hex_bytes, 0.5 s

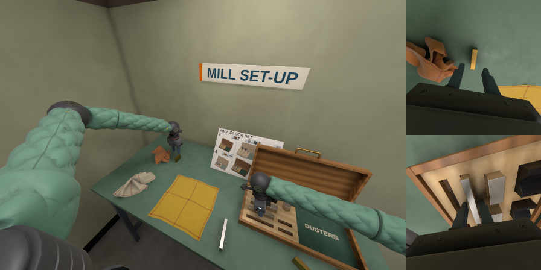R 298 706 375, 20 97 -10, 42 0 91, 26. L -202 656 798, 1 100 0, 82 0 -57, 41. Base. Head 22 32. Camera 1610, 0 54 84, 100 0 0

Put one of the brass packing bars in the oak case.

7C07CB5D27EE808814C3F82780193F80A7EF6C7A13800800800800800
